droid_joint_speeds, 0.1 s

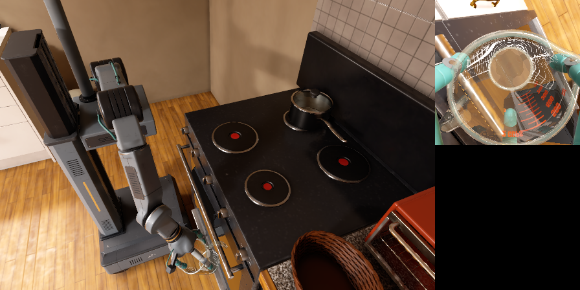R joints 87 69 82 57 30 91, 196 -627 767, 41 -25 -88, -35 85 -40, 97, tips 0 -55 147, 50 32 146, -45 31 147. Torso joints 577. Camera 113 -1005 1656, 26 67 -69, 93 -36 0

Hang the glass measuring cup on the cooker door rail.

[-0.03, 0.19, -0.13, 0.26, 0.06, -0.20, 0.43, 0.000, 0.000, 0.000, 0.000, 0.000, 0.000, 0.000, 0.000, 0.000, 0.000]
